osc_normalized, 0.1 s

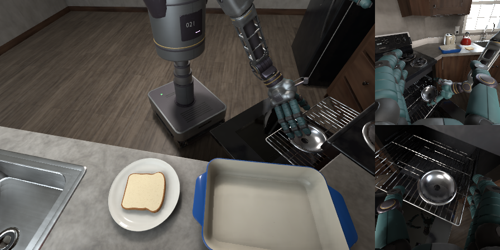R 877 187 717, 76 24 -61, 40 -91 13, 202, tips 0 -119 232, 37 117 235, 0 117 235, -37 117 235. L 687 321 1180, 67 -74 -7, -75 -66 -4, 202, tips 0 120 232, 37 -117 234, 0 -117 234, -37 -117 234. Camera 1072 -575 1424, -55 29 -78, 54 84 -6

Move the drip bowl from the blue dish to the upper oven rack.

[-0.099, -0.034, 0.093, 0.000, 0.000, 0.000, -1.00, 0.000, 0.000, 0.000, 0.000, 0.000, 0.000, 0.000, 0.000, 0.000, 0.000, 0.000, 0.000, 0.000, 0.000, 0.000, 0.000, 0.000, 0.000, -1.00, 0.000, 0.000, 0.000, 0.000, 0.000, 0.000, 0.000, 0.000, 0.000, 0.000, 0.000, 0.000]
